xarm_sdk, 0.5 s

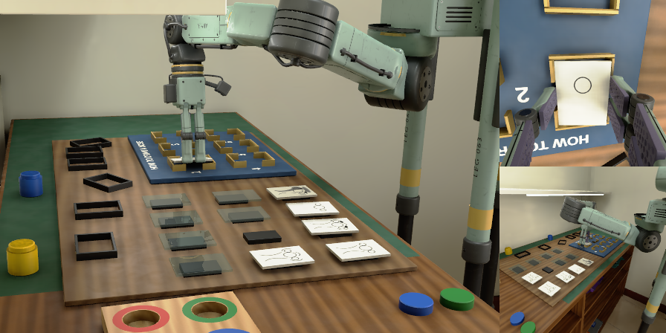R 621 -95 848, 0 19 -98, 1 98 19, 55. Base. Camera 899 1250 1209, -28 -92 -27, -96 28 2
arm.set_servo_cartesian([620.7, -95.1, 847.7, 169.1, 0.0, 179.4])
arm.set_gripper_position(390)
base.move(0.0, 0.0, 0.0)

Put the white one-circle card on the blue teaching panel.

arm.set_servo_cartesian([620.6, -94.9, 846.5, 169.1, 0.0, 179.4])
arm.set_gripper_position(497)
base.move(-0.1, 0.0, 0.0)
